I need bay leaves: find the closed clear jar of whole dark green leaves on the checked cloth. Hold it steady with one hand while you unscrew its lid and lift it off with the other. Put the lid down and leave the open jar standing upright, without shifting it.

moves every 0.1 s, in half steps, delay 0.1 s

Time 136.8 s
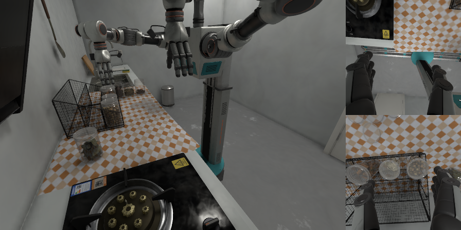C528 R409552463500600500536500407126t500425645i523574647m500574647r477574647e424505544 L502529400500600500464500593126t500576645i523426647m500426647r477426647e581478377

hold
B500503504
B500510515
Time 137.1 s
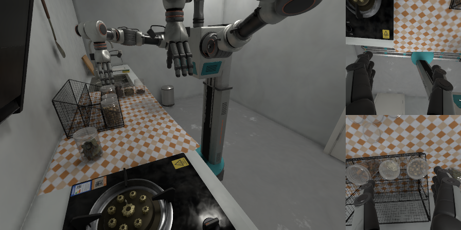C528 R410552462500600500536500407126t500425645i523574647m500574647r477574647e424505543 L502529400500600500464500593126t500576645i523426647m500426647r477426647e582478377

B500521530
B500531545
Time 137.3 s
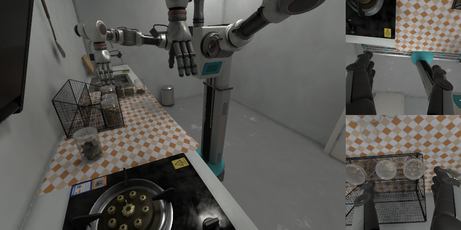C528 R413552454500600499540499408126t500425645i523574647m500574647r477574647e424505534 L508529395500600499460501592126t500576645i523426647m500426647r477426647e590478374

B502539556
B504545565
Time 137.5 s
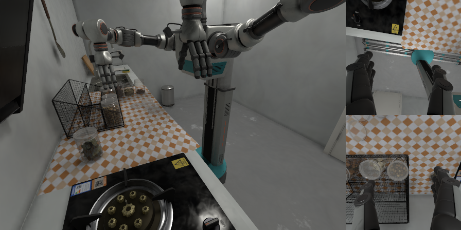C528 R420552440500600500546499411126t500425645i523574647m500574647r477574647e426505526 L518529387500600500455500589126t500576645i523426647m500426647r477426647e597478373

B506549570
B509550572
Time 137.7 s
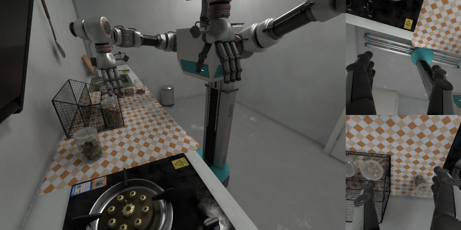C528 R436552410500600500557500418126t500425645i523574647m500574647r477574647e431505492 L541529370500600500443500582126t500576645i523426647m500426647r477426647e624478367

B511548570
B513543565
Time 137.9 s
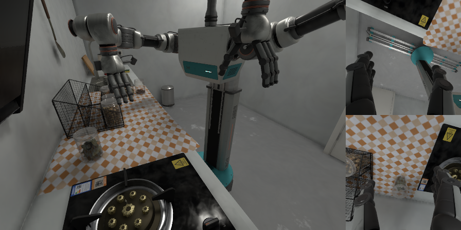C528 R451552387500600500565500424126t500425645i523574647m500574647r477574647e437505468 L559529359500600500435500576126t500576645i523426647m500426647r477426647e642478364

B513537557
B512529547
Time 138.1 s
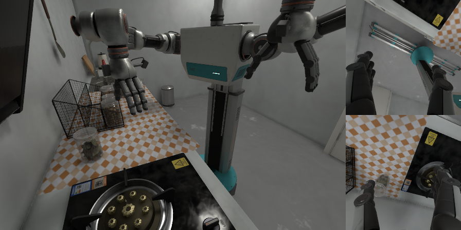C528 R465552368500600501572501431126t500425645i523574647m500574647r477574647e443505449 L575530350499600500428499570126t500576645i523426647m500426647r477426647e657478364

B510520534
B505511519
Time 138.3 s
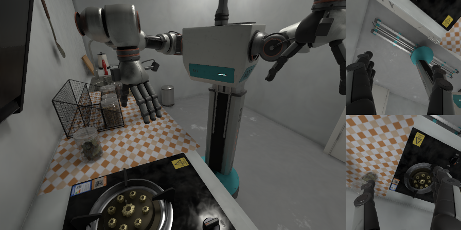C528 R472552360500600501575501434126t500425645i523574647m500574647r477574647e446505441 L583530347499600500425499566126t500576645i523426647m500426647r477426647e662478364

hold
hold
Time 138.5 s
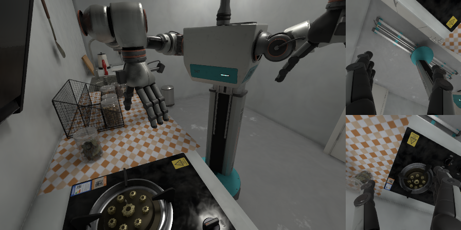C528 R475552356500600501577501436126t500425645i523574647m500574647r477574647e448505434 L587530345500600500424499564126t500576645i523426647m500426647r477426647e667478364

hold
hold
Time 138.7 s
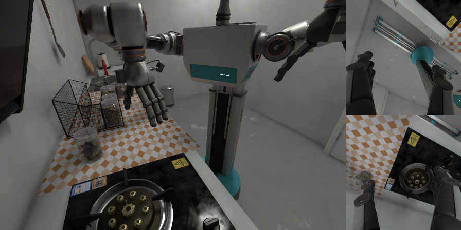C528 R474552358500600500576500435126t500425645i523574647m500574647r477574647e448505435 L585529347500600500424500565126t500576645i523426647m500426647r477426647e667478364

hold
hold
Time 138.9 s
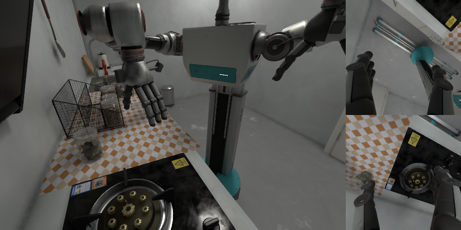C528 R474552357500600500576500435126t500425645i523574647m500574647r477574647e448505435 L585529346500600500424500565126t500576645i523426647m500426647r477426647e666478364

hold
hold
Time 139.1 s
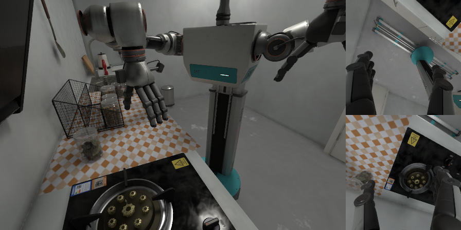C528 R475552357500600500576500436126t500425645i523574647m500574647r477574647e448505435 L586529346500600500424500565126t500576645i523426647m500426647r477426647e667478364

R492502504500502500500t500502500i500498500m500498500r500498500 L489508504501500508500t500498500i500502500m500502500r500502500
R487504508500504500500t500507500i500492500m500492500r500492500 L479518504506500519500t500492500i500508500m500508500r500508500
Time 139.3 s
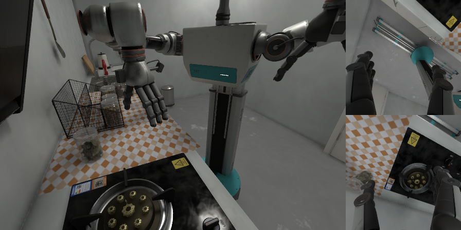C528 R474552357500600500576500435126t500425645i523573647m500573647r477573647e448505435 L585530347498600500424498565126t500575645i523426647m500426647r477426647e667480364

R479508512500508500500t500510500i500491500m500491500r500491500 L465530506510500530500t500490501i500507501m500507501r500507501
R471510516500512500500t500507502i500497501m500497501r500497501 L453538510513500540500t500492502i500503501m500503501r500503501
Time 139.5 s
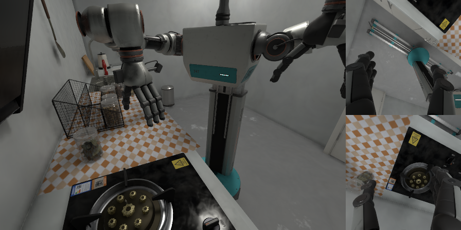C528 R472553359500600500574500433118t500431646i523567647m500567647r477567647e446505437 L581533347487599504424487564119t500569645i523432647m500432647r477432647e669486362

R466512519500512500500t500499499i500500499m500500499r500500499 L445540514514500545500t500501500i500501500m500501500r500501500
R464512521500512500500t500501499i500496499m500496499r500496499 L442540514513500547500t500499499i500503499m500503499r500503499
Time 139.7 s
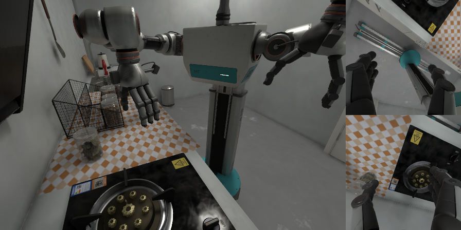C528 R469554360500600500572500430116t500433646i523567647m500567647r477567647e444506438 L576536348475596508427476564117t500567646i523432647m500432647r477432647e670492361

R467510520500512500500i500497499m500497499r500497499 L439538515510500547500i500503499m500503499r500503499
R468510519500512500500t500503500i500497500m500497500r500497500 L434536515508498546500t500497499i500503499m500503499r500503499
